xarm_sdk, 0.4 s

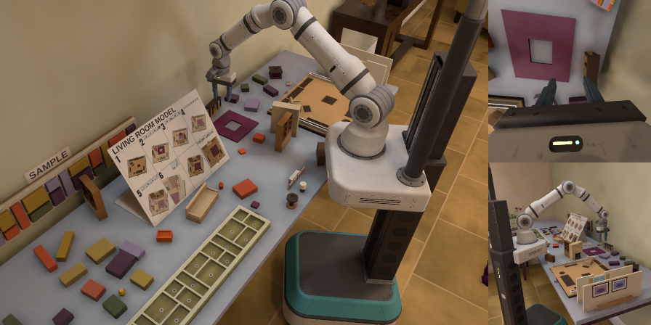R 583 -353 85, -1 0 -100, 94 -33 -1, 50. Base. Camera 382 1147 1102, 5 -73 -68, -100 -8 1
arm.set_servo_cartesian([583.4, -352.6, 84.8, -179.4, 0.0, 70.8])
arm.set_gripper_position(389)
base.move(0.0, 0.0, 0.0)

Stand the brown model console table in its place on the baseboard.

arm.set_servo_cartesian([633.5, -351.7, 67.5, -179.9, -0.2, 68.3])
